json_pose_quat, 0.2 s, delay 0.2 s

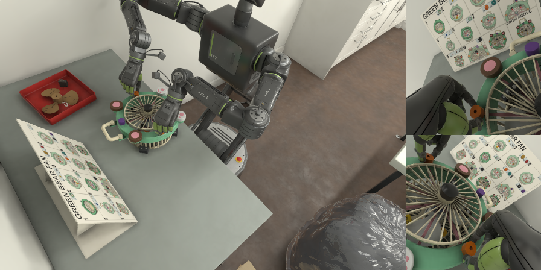R 445 -176 132, -2 -1 -100, 93 38 -2, 9, tips 15 29 124, 15 63 125, 7 43 71, -10 40 63, -21 39 57. L 492 49 134, 0 -1 -100, -97 -26 0, 7, tips 14 -33 124, 15 -67 125, 7 -43 70, -10 -40 62, -21 -40 56. Base. Camera 921 536 962, -50 -35 -79, -68 72 12
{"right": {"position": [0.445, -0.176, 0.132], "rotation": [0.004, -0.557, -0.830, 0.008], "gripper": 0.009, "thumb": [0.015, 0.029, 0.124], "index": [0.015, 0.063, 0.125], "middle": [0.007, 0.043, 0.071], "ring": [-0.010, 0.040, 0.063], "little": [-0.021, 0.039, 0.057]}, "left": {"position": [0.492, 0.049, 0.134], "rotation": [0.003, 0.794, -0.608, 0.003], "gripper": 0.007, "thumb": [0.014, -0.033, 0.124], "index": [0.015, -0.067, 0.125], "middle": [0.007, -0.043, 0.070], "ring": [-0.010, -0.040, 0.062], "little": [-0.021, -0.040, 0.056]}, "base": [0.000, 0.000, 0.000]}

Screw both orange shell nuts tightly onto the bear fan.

{"right": {"position": [0.445, -0.175, 0.133], "rotation": [0.002, -0.760, -0.650, 0.007], "gripper": 0.000, "thumb": [0.015, 0.037, 0.122], "index": [0.016, 0.054, 0.123], "middle": [0.007, 0.043, 0.066], "ring": [-0.010, 0.040, 0.058], "little": [-0.021, 0.040, 0.053]}, "left": {"position": [0.494, 0.049, 0.134], "rotation": [0.003, 0.601, -0.799, 0.000], "gripper": 0.000, "thumb": [0.016, -0.043, 0.121], "index": [0.017, -0.061, 0.124], "middle": [0.007, -0.043, 0.066], "ring": [-0.009, -0.040, 0.058], "little": [-0.021, -0.040, 0.053]}}
